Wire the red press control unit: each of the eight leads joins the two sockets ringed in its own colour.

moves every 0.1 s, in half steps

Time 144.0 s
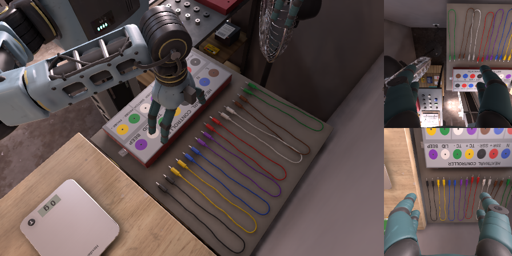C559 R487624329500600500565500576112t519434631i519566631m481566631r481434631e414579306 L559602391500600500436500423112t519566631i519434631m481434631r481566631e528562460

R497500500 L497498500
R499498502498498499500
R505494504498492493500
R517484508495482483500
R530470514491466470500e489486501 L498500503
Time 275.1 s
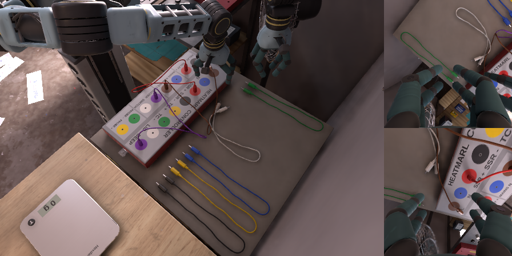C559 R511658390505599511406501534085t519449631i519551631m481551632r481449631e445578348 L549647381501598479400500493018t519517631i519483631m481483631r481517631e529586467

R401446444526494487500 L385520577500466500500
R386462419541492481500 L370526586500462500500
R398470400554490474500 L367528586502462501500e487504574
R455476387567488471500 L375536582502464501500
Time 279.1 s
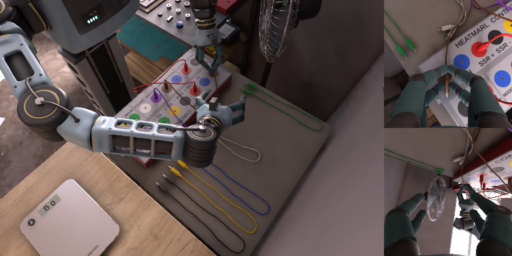C559 R515645351530550581405515526085t519449631i519551631m481551632r481449631e424607320 L510671406510589456403500477000t519506630i519494630m481487631r481510631e521598502

L498484499t500500499m500505498
L498468496i500502499m500505498r500495498
L500456490
L506440474497508498500
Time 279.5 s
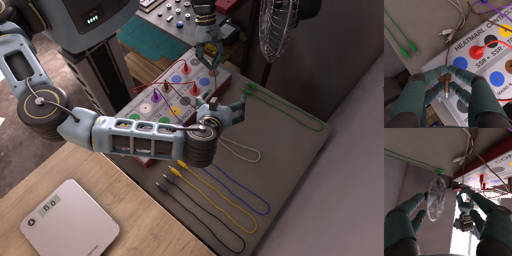C559 R515645351530550581405515526085t519449631i519551631m481551632r481449631e424607320 L510667406510589456403500477000t519507630i519493630m481486631r481510631e520597502

L515430456495516493500t500498500
L525434430490530490500i500503499
L537446409486544486500
L545460393481554485500e528472430
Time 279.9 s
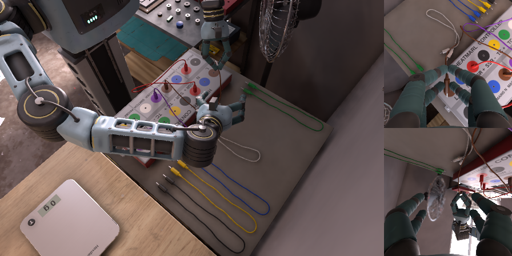C559 R515645351530550581405515526085t519449631i519551631m481551632r481449631e424607320 L515656394507586450400505495000t519507631i519493630m481486631r481510631e523594497

R499500504 L547470389480558484500t500498499
R506512525 L545476403480552484500
R512526548 L537482422483542486500
R519538566 L523490452488526490500
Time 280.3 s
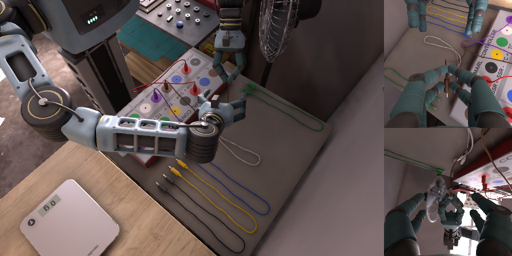C559 R517648355530550582405515526085t519449631i519551631m481551632r481449631e425608321 L522652378498581441404514523000t519506630i519493630m481486631r481510631e527591486

R521540570 L510494478494514495500
R514528552
R506514528
L497500500
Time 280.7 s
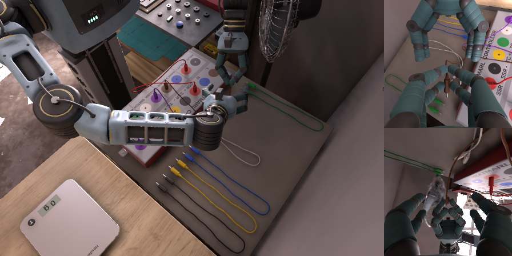C559 R520652363530550581405515526085t519449631i519551631m481551632r481449631e428611324 L523652376496580440405515526000t519506630i519493630m481486631r481510631e528591484

hold
hold
hold
R507512521t500503500i500497500m500498500r500502500
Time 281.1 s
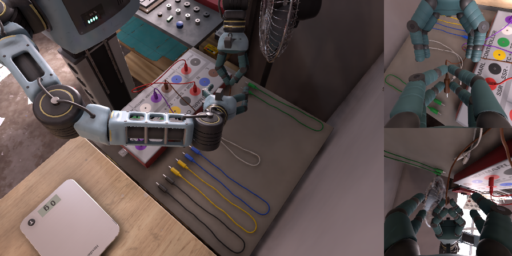C559 R520653363530550581405515526085t519449631i519551631m481551632r481449631e428611324 L523652376496580440405515526000t519506630i519493630m481486631r481510631e528591484

R514526540t500512500i500488500m500490500r500511500
R518530548t500511500m500489500
R514526540t500505500i500496500m500490500r500510500
R507514523t500502500i500496500m500497500r500504500
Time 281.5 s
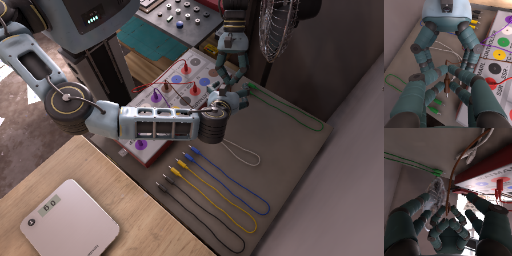C559 R523657370530550582405515526066t519459631i519541631m481541632r481459632e431613327 L523652376496580440405515526000t519506630i519493630m481486631r481510631e528591484

R501506511i500498500r500500499
R498500503t500508499i500489499m500492499r500508499
Rt500501500i500499500m500498500r500501500
hold
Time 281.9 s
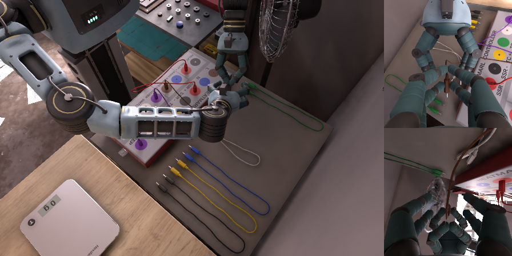C559 R523658371530550581405515526057t519463631i519536631m481537631r481463631e431614328 L523652376496580440405515526000t519506630i519493630m481486631r481510631e528591484

Rm500502500r500498500
Rt500508500i500493500m500484500r500515500
Rr500517499
Rm500480497r500520497
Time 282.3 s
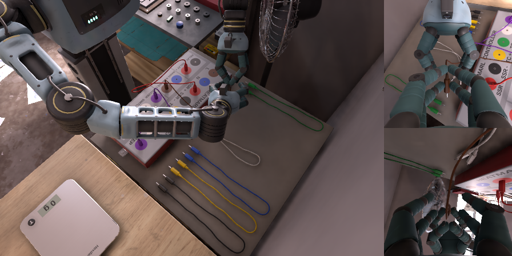C559 R523658371530550581405515526050t519468631i519533631m481528632r481471631e431614328 L523652376496580440405515526000t519506630i519493630m481486631r481510631e528591484

Rm500480495r500520495
Rm500481494r500519494
Rm500481492r500518492
Rm500482491r500518491
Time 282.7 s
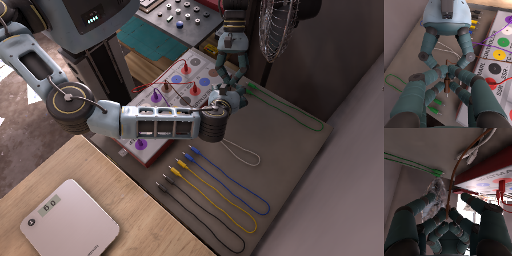C559 R523658371530550581405515526044t519470631i519530631m481509627r481491626e431614328 L523652376496580440405515526000t519506630i519493630m481486631r481510631e528591484

Rm500483490r500517490
Rm500483490
hold
hold
L498486512t500499500i500502499m500505499r500496499
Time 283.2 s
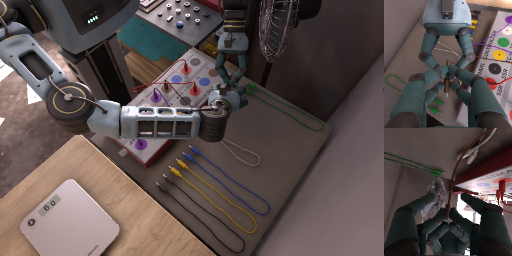C559 R523658371530550581405515526044t519470631i519530631m481508627r481492626e431614328 L523652376496580440405515526000t519506630i519493630m481486631r481510631e528591484

L498470524t500504500i500497500m500501499r500500499
L499448540t500509501i500492501m500498500r500505500
L505434548503498500500t500510501i500490501m500495501r500509501
L533438542515490504500
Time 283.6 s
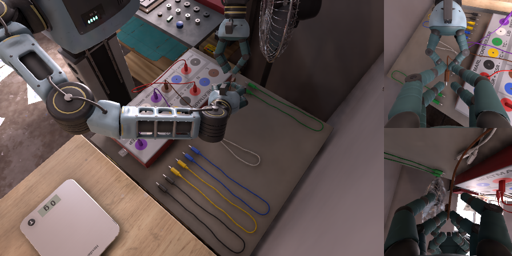C559 R523658371530550581405515526044t519470631i519530631m481508627r481492626e431614328 L524644382497580440404515525014t519515631i519486631m481485631r481514631e526590490

L559452529526482506500i500496500
Re502510504 L554470513526482506500
Re498526509 L532484502m500499500e503478474
Re496542512
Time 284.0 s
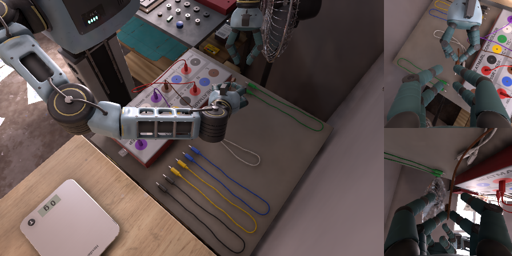C559 R523658370530550581405515526044t519470631i519530631m481508627r481492626e431615328 L532639385499587450402509519018t519517632i519483631m481484631r481517631e526587489

Re496550517
Re498552522 L498498503
R493492509491502505500e496538515 L525506492512490502500
R487478526474504513500e491506498 L572524473533476506500
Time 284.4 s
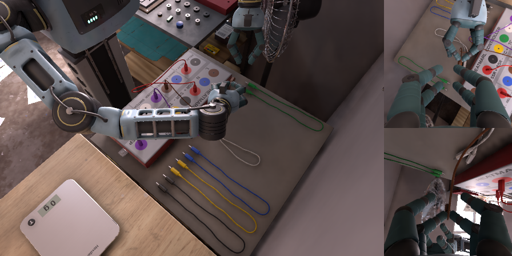C559 R523657372529552580404515526044t519470631i519530631m481508627r481492626e430623330 L534640385500588453402508516018t519517632i519483631m481483631r481517631e526586488

R478460547454508522500 L604534460548464510500
R470444566436510528500 L605536458550464512500
R465434582427512534500 L578526470538472507500
R462430592420512536500 L542514485
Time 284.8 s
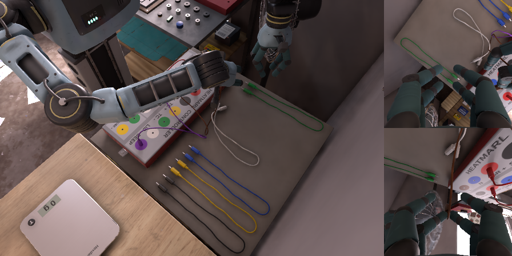C559 R518649382522581555404508527044t519470631i519530631m481508627r481492626e432613328 L551645379500597477400499499018t519517632i519483631m481483631r481517631e529583467

R464432597416514538500 L515504497508492499500
R464438597416516538500
R469466590421514534500
R473512576435512530500
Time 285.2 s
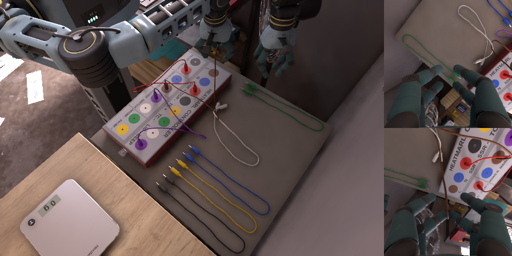C559 R513642396506599511405502532044t519470631i519530631m481508627r481492626e445593343 L552646379500598479400500497018t519517632i519483631m481483631r481517631e529583463

R480558553454508522500
R488592528
R493600509489502504500
R494594501 L496498499
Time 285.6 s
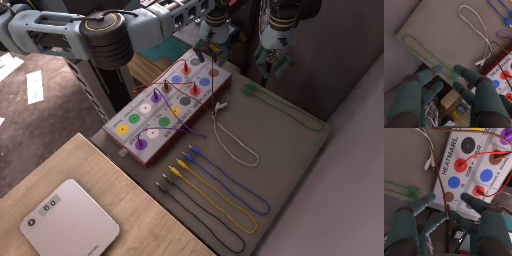C559 R511656401498600495406500535044t519470631i519530631m481508627r481492626e451594356 L552646379501598479400500497018t519517632i519483631m481483631r481517631e529583463

R496568499
R496538502
hold
hold
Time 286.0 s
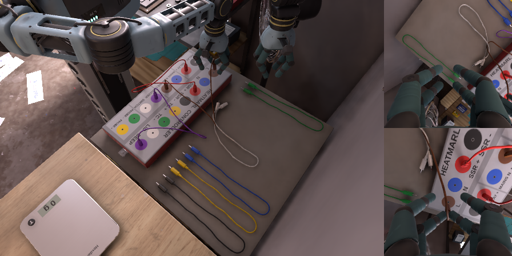C559 R511663401499600495406501535044t519470631i519530631m481508627r481492626e451598357 L552646379501598479400500497018t519517632i519483631m481483631r481517631e529583463

hold
hold
hold
hold
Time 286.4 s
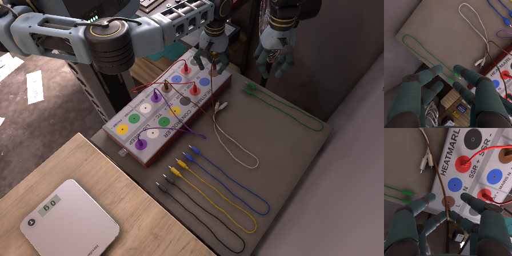C559 R511663401499600495406501535044t519470631i519530631m481508627r481492626e451598357 L552646379501598479400500497018t519517632i519483631m481483631r481517631e529583463

hold
R497508498507500503500
R497516495515498507500
R495520493
R497516495509500505500
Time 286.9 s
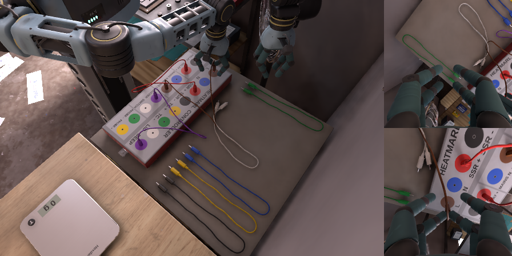C559 R511665401496600500406496534044t519470631i519530631m481508627r481492626e451600356 L552646379501598479400500497018t519517632i519483631m481483631r481517631e529583463

R497512498
R497508500
R497506500
hold
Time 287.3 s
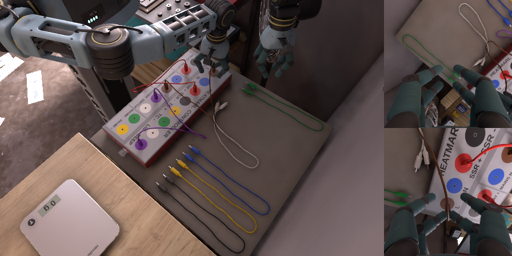C559 R511666401495600502406495534044t519470631i519530631m481508627r481492626e451601356 L552646379501598479400500497018t519517632i519483631m481483631r481517631e529583463

hold
R497504500
R498504503
R498504506
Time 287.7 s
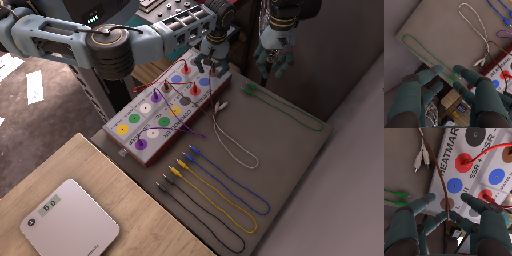C559 R511666401495600502406494534044t519470631i519530631m481508626r481492626e451601356 L552646379501598479400500497018t519517632i519483631m481483631r481517631e529583463

R499504504
R499508504
R498512503
R498518503
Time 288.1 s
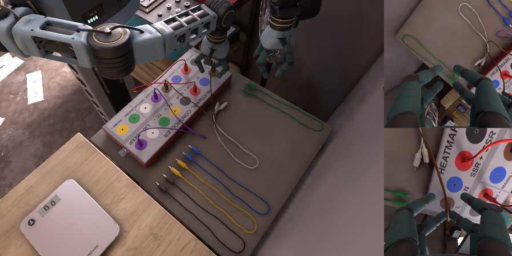C559 R511667402495600502406494534044t519470631i519530631m481508626r481492626e451602357 L552646379501598479400500497018t519517632i519483631m481483631r481517631e529583463

R497524500
R497528500
R498528499
R497522500
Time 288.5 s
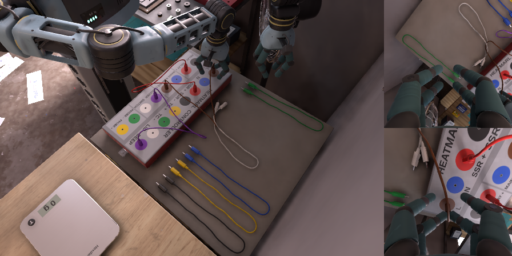C559 R511669402495600503406495534044t519470631i519530631m481508625r481492625e451603357 L552646379501598479400500497018t519517632i519483631m481483631r481517631e529583463

hold
hold
hold
R498510499
R497502500
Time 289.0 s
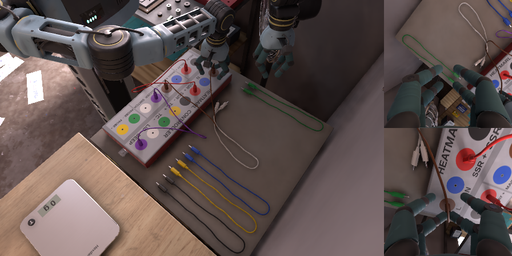C559 R511670402496600503406495534044t519470631i519530631m481508625r481492624e451603357 L552646379501598479400500497018t519517632i519483631m481483631r481517631e529583463

R497498500
R497496500
R497496500
hold
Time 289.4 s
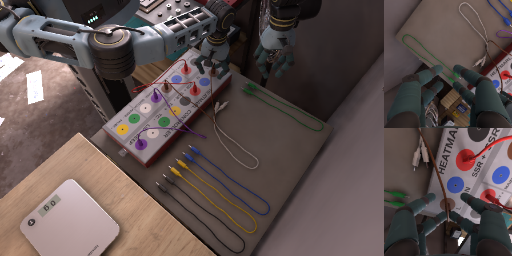C559 R511669402495600503406495534044t519470631i519530631m481509626r481492625e451603357 L552646379501598479400500497018t519517632i519483631m481483631r481517631e529583463

hold
hold
Rm500509499r500489500
Rm500512501r500487502
Rm500516504r500482505
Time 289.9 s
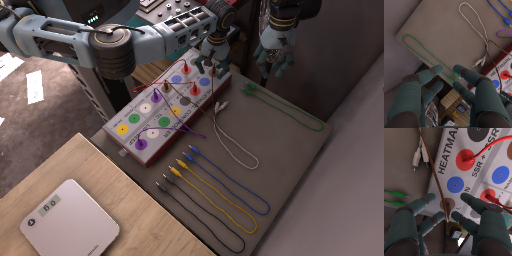C559 R511669402495600502406495534044t519470631i519530631m481516626r481483626e451603357 L552646379501598479400500497018t519517632i519483631m481483631r481517631e529583463

Rm500520504r500480504
Rm500520503r500480503
Rm500521501r500479501
Rm500517501r500484501
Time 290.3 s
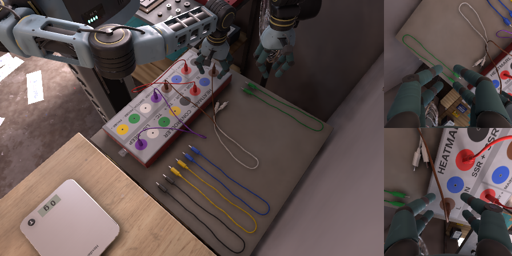C559 R511669402495600502406495534044t519470631i519530631m481536630r481463630e451603357 L552646379501598479400500497018t519517632i519483631m481483631r481517631e529583463

Rm500512501r500488501
Rm500507501
hold
hold
hold
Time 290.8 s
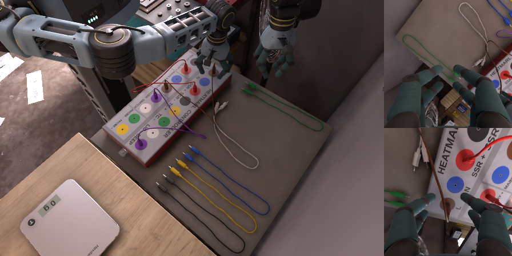C559 R511669402495600502406495534044t519470631i519530631m481548631r481452631e451603357 L552646379501598479400500497018t519517632i519483631m481483631r481517631e529583463

R496470499t500488500i500512500m500494500r500506500
R496438499t500479500i500520500m500502500r500498500
R496396499
R495372493501500498500
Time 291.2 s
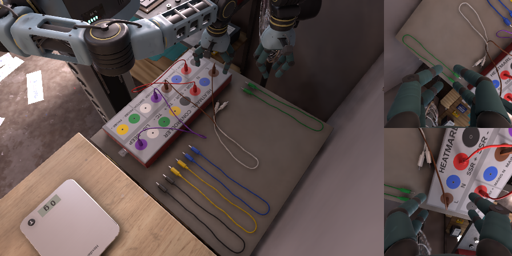C559 R511661402495600502406495534077t519453631i519546632m481548631r481452631e451599356 L552646379501598479400500497018t519517632i519483631m481483631r481517631e529583463

R492370468511498493500
R486388435523496488500
R478430393539494480500
R473468361552492473500
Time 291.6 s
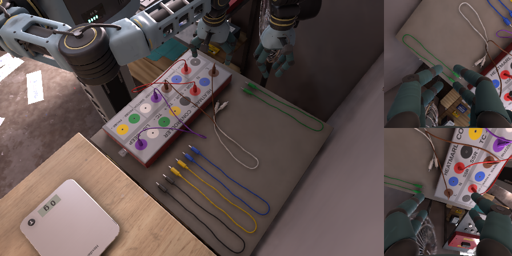C559 R509641391503599516405498532085t519449631i519550631m481550631r481450631e445592344 L552646379501598479400500497018t519517632i519483631m481483631r481517631e529583463

R470498343559492471500
R471510338562492468500
R471516341562492468500
R471518344562492468500
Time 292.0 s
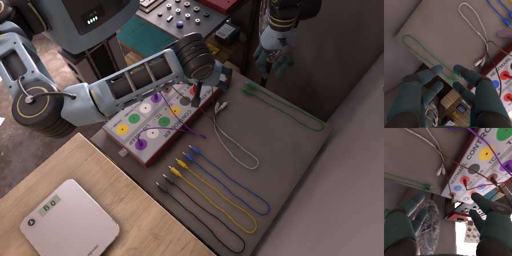C559 R506642365518585550404505527085t519449631i519550631m481550631r481450631e425603320 L552646379501598479400500497018t519517632i519483631m481483631r481517631e529583464

R473520342562492468500
R474520346559492468500
R478518362554494471500
R480514387546494475500
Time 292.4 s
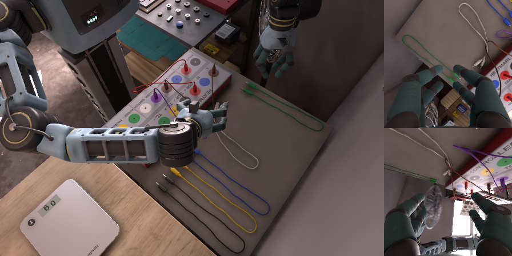C559 R503644343527562573404512526085t519449631i519550631m481550631r481450631e412615315 L552646379501598479400500497018t519517632i519483631m481483631r481517631e529583464

R487510430529496483500
hold
R497500495
hold
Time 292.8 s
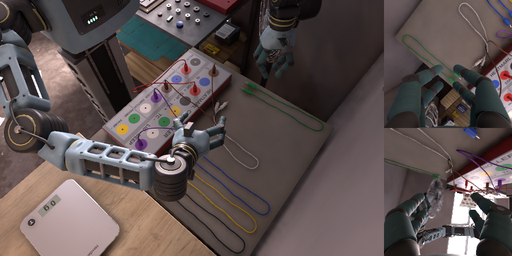C559 R501645334530550581405516526085t519449631i519550631m481550631r481450631e412618316 L552646379501598479400500497018t519517632i519483631m481483631r481517631e529583464

hold
hold
L486508499499514502500
L473518496498530506500
L454530494495550509500
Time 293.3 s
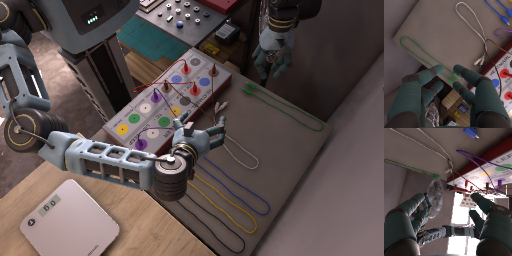C559 R501645334530550581405515526085t519449631i519550631m481550631r481450631e412618316 L550647379498598479400499503018t519517632i519483631m481483631r481517631e529584464

L442540492494564513500
L433546490493574515500
L431550491493578518500
L428552491493580518500
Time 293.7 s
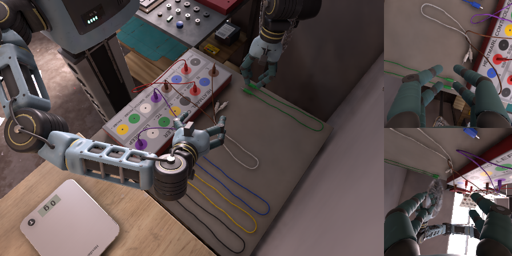C559 R501645334530550581405515526085t519449631i519550631m481550631r481450631e412618316 L540654377482596480409492541018t519517632i519483631m481483631r481517631e530590462

L429558492492578517500e499538463
L431564496493572515500
L436570500494560513500
L445574505495542509500
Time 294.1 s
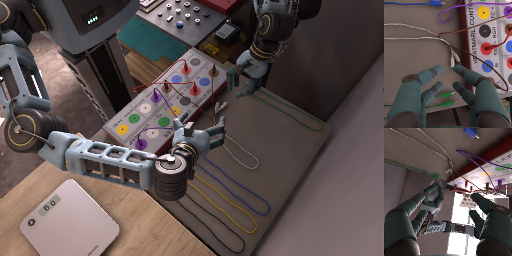C559 R501645334530550581405515526085t519449631i519550631m481550631r481450631e412618316 L528665376467593487435487575018t519517632i519483631m481483631r481517631e530596456

L455572508
L467562509499510502500
L477548510
L485528506
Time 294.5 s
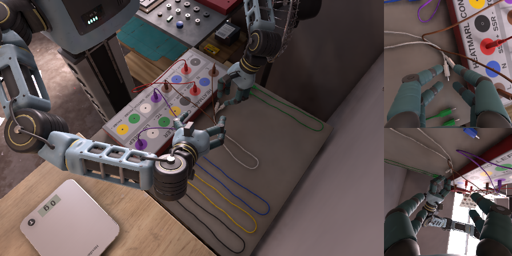C559 R501645334530550581405515526085t519449631i519550631m481550631r481450631e412618316 L522676377463593490444486582018t519517632i519483631m481483631r481517631e529601455

L492514504
hold
hold
hold
hold
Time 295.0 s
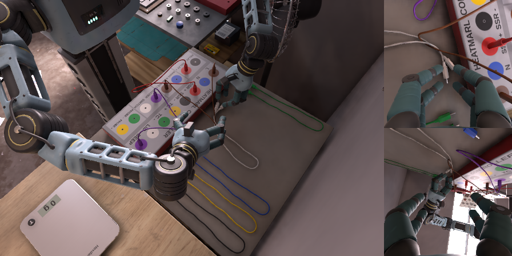C559 R501645334530550581405515526085t519449631i519550631m481550631r481450631e412618316 L521678377463592490444486582018t519517632i519483631m481483631r481517631e529602455

hold
L500496503
hold
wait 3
L497514500498494499500
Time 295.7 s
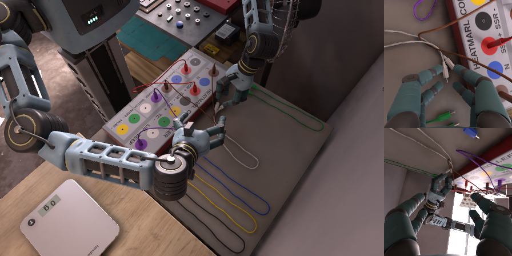C559 R501645334530550581405515526085t519449631i519550631m481550631r481450631e412618316 L522677377463593490444486582018t519517632i519483631m481483631r481517631e529602455

L495526496497490498500
L489528491
L481518485
L477508481
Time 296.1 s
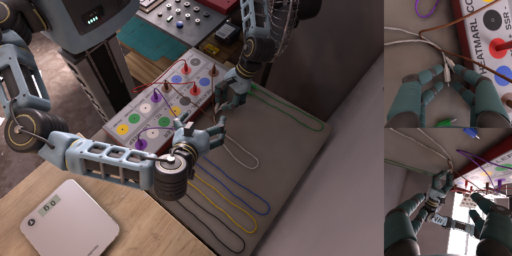C559 R501645334530550581405515526085t519449631i519550631m481550631r481450631e412618316 L521681376465593488440488579018t519517632i519483631m481483631r481517631e529604454

L475504480
L481504485
L488508490
hold
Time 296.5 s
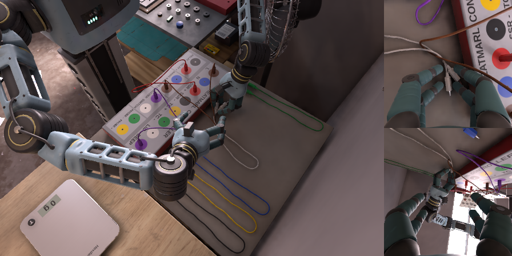C559 R501645334530550581405515526085t519449631i519550631m481550631r481450631e412618316 L518682373465593488440488579018t519517632i519483631m481484631r481517631e528604452

L496506499
Lm500498501
Lm500497501
hold
Lm500496502
